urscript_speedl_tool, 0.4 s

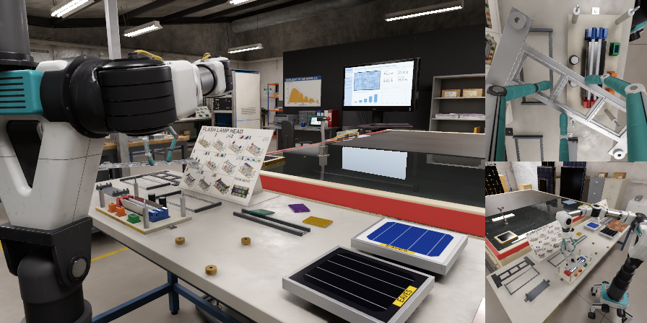R -307 201 1162, 3 100 -4, -96 1 -29, 74, tips 0 -36 198, 43 20 199, -42 19 199. Base. Camera 374, 0 18 98, 100 2 0

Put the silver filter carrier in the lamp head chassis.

speedl(in_tool([0.019, 0.037, 0.002, -0.01, -0.11, -0.98]), a=5)
rq_move(169)
set_thumb([0.000, 0.000, 0.000])
set_index([0.000, 0.000, 0.000])
set_middle([-0.003, 0.002, -0.001])
set_base([0.000, 0.000, 0.000])
